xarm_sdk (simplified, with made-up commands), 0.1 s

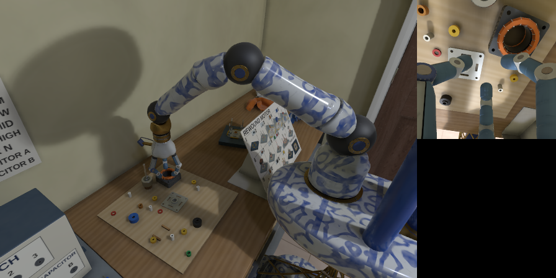R 591 177 111, 2 0 -100, -20 -98 0, 42, tips 0 -29 146, 25 14 146, -25 14 147. Base. Camera 64 634 681, 49 -69 -53, -82 -58 0
arm.set_servo_cartesian([590.8, 176.5, 111.1, 180.0, -0.9, -11.3])
arm.set_gripper_position(250)
arm.move_thumb(0.0, -28.5, 146.1)
arm.move_index(25.3, 14.4, 146.3)
arm.move_middle(-25.2, 14.3, 146.6)
base.move(0.0, 0.0, 0.0)

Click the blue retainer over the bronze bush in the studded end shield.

arm.set_servo_cartesian([592.2, 228.4, 107.7, 180.2, -1.1, -11.2])
arm.set_gripper_position(252)
arm.move_thumb(0.0, -28.6, 146.1)
arm.move_index(25.5, 14.4, 146.2)
arm.move_middle(-25.5, 14.4, 146.5)
base.move(0.0, -0.3, 0.0)
